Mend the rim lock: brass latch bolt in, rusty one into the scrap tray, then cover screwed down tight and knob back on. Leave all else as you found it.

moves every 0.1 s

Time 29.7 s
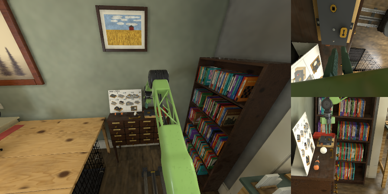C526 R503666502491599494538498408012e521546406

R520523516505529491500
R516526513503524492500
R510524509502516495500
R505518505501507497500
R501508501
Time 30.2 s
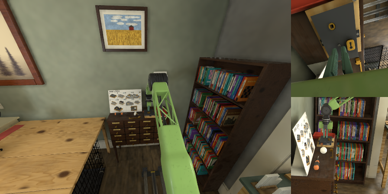C526 R509677508500600500508500400012e521552410

R499505500
R500502500500500500500
hold
hold
hold
R500504499
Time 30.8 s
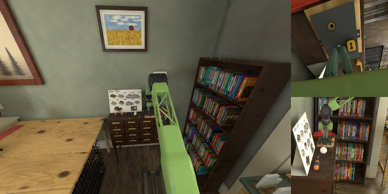C526 R509678507500600500508500400012e521553410

R499508499
R499510500
R500508501
R500504503
R501501505
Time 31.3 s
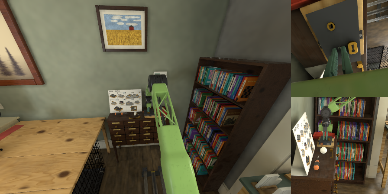C526 R509682508500600500508500400013e520555412

R509500505
R517500504
R515500499
R505500493
R490500492
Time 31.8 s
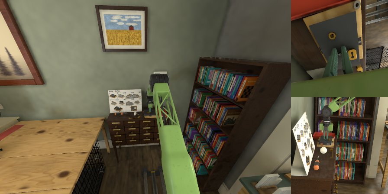C526 R513682507500600500507500400014e523554411

R481499496
R484500501
R494500507499500500500
R509501508
R518500504
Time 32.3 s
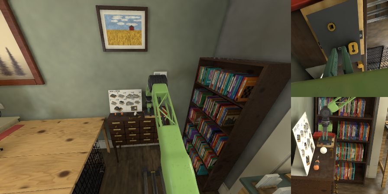C526 R511682508500600499507499400013e521555412

R517500499
R507501493
R491500493
R481500496
R483500501
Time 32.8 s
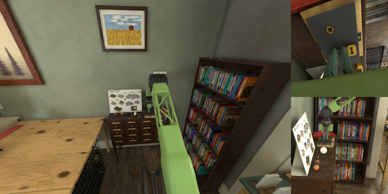C526 R509682507500600500507500400013e521554411

R494500507
R510500508
R519500504
R517500499
R505500493
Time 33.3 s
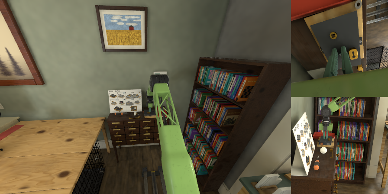C526 R514682507500600499507499400012e523555412

R490500492
R481500496
R483500501
R494500507
R510500508
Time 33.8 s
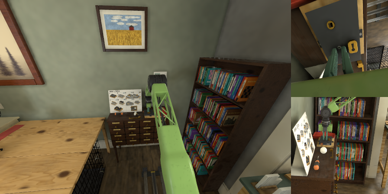C526 R509681508500600499507499400014e520555412

R519501504
R517501499
R506500493
R490499492
R481499496
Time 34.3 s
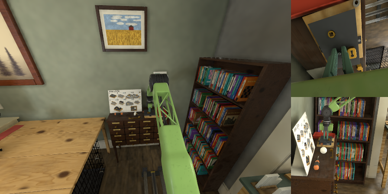C526 R511682507500600500507501400013e522554411

R483500498
R493501501
R501501502
R504500502
hold
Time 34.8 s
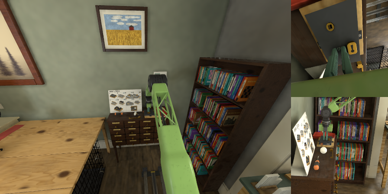C526 R509682507500600500507500400012e521555412

hold
hold
R504500500
R506499500500500500488
R505499501
hold
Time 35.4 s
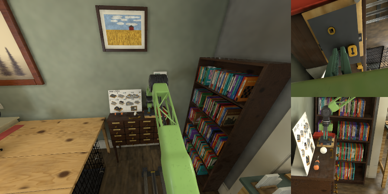C526 R511681508500600500507500400008e522554412

hold
R500500500
hold
R500500500501499500500
R500500500500492500500
